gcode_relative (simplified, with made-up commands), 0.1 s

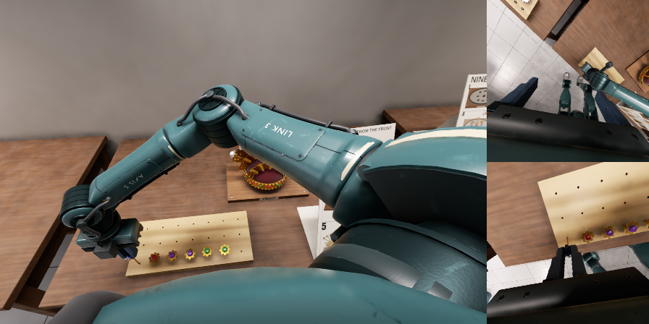R 424 74 107, -1 2 -100, -48 -88 -1, 14. L 450 201 484, 0 0 -100, 0 -100 0, 110. Base. Head -36 46. Camera 95 -47 636, 57 -41 -72, -58 -81 0

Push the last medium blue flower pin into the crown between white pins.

T1 G91 G1 X4.1 Y-16.2 Z11.7 A-0.3 B0.2 C0.0 S0.1
